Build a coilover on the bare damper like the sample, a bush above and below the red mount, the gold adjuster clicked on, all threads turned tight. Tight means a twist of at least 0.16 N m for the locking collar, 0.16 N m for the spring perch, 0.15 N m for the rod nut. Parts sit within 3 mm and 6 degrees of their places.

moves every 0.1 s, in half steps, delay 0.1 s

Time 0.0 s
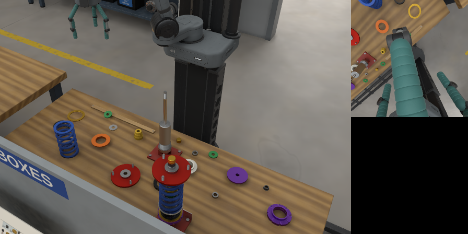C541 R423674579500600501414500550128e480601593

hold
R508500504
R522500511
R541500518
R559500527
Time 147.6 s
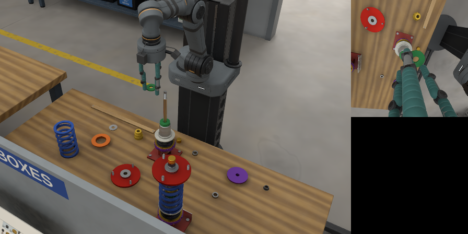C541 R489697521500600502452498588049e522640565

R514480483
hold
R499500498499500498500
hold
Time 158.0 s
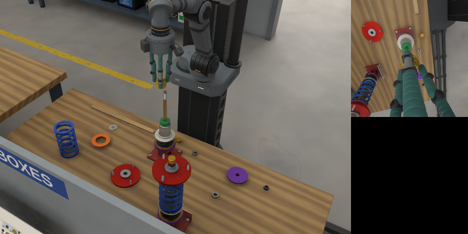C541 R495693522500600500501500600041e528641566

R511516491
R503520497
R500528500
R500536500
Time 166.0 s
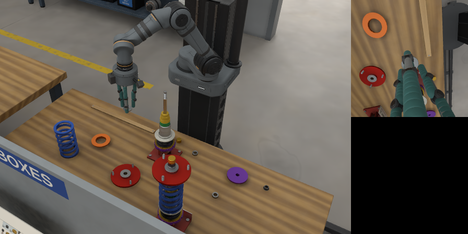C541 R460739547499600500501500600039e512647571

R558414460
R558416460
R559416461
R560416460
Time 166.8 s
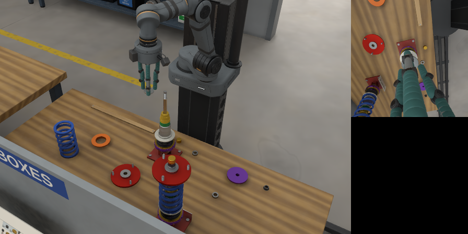C541 R484703530499600500501500600039e527640570

R545438470
R532456479
R515478487
hold
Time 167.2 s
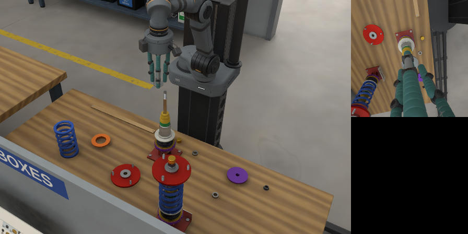C541 R492693526499600500501500600039e528640568

hold
hold
R514506486
R528512474
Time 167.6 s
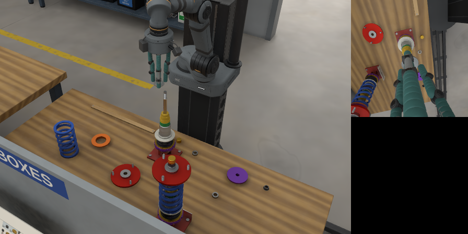C541 R493693525500600500501500600039e527640568

R529516473
R523516481
R511516491
R502520496
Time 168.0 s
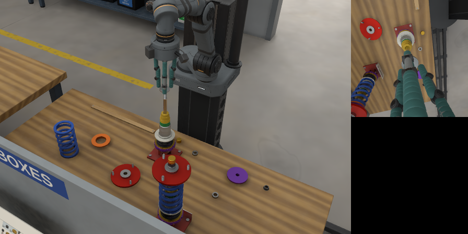C541 R497697520499600501501499600039e530641566

R502530499
R500538500
R498536501
R498534501
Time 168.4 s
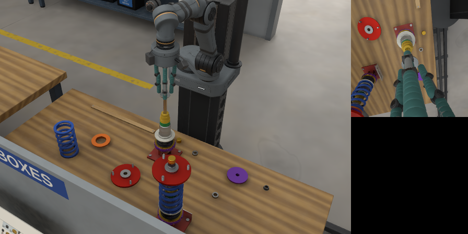C541 R497704520500600500501500600039e532641567

R500542500e511506501
R500554500e512510498
R499568498
R497572500
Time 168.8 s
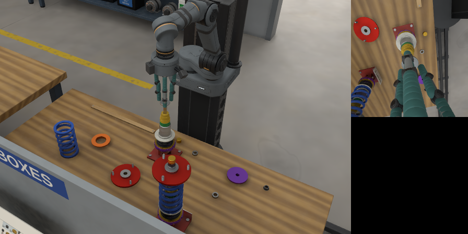C541 R498716520500600501501499600039e534643567

R498556501
R499534498
R498516501
hold
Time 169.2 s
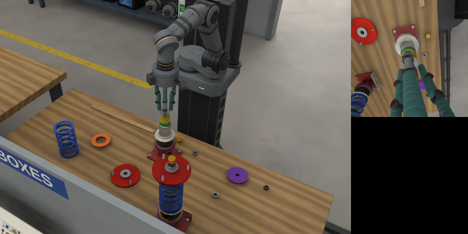C541 R498724520499600500501500600039e534644566

hold
R499502498500500500515
hold
hold
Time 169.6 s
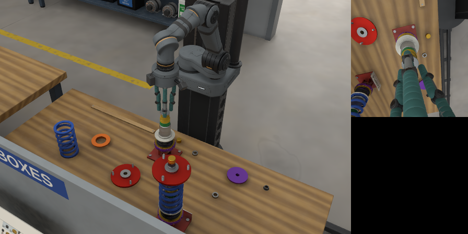C541 R497725520499600500501500600045e534644566

hold
R501498502
hold
R500496500
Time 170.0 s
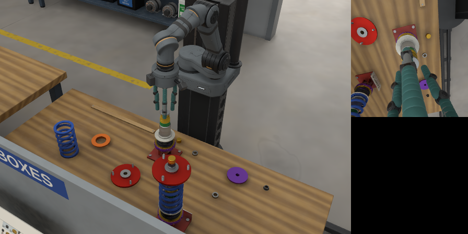C541 R497725520499600500501500600054e534644567

R500480500
R500458500
R500434500
R498416501
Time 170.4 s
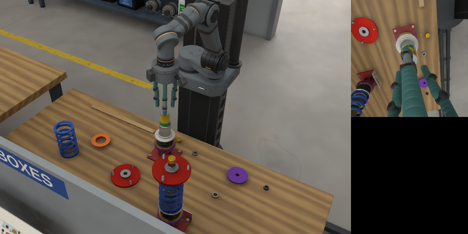C541 R497716520499600500501500600054e534643567

R500410500
R500414500
R500430500
R500452500
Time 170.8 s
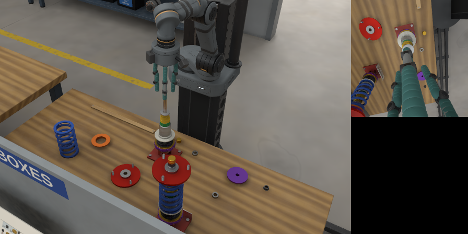C541 R497698520499600500501500600054e531641567

R502476499
R502492499
hold
hold
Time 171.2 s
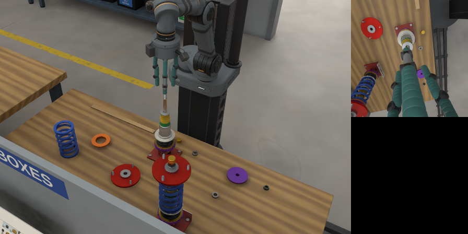C541 R497695520499600500501500600054e530641566

R500496500
R500486500e500488497
R500470500e500470497
R500456500e499460498
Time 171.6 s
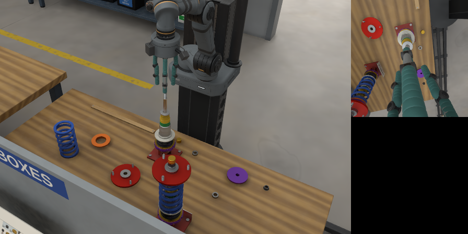C541 R498691520499600500501500600054e530638565

R498450501e495458497
R498452501e496460498
R500458500e497460500
R500462500e499462498
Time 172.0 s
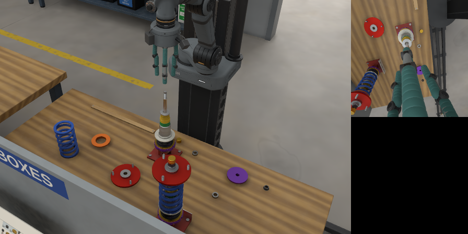C541 R497681520499600500501500600054e529629565

R500464500e500462500
R500464500e500462500
R500464500e500462500
R500464500e502462499
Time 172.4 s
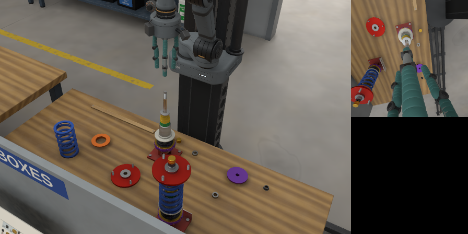C541 R497673520499600500501500600054e529621565

R500474500e506462501
R500488500e504474502
Re501490502
hold
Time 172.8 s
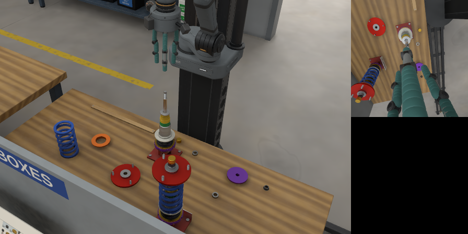C541 R497670520500600500501500600054e530616566

hold
hold
R483510501500500500540
R462524501500500500540
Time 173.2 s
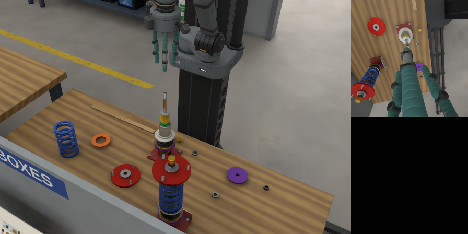C541 R496670520499600500501500600054e529616565

R436542501499500498540
R419552502499500498540
R410558505500500500538
R409558503
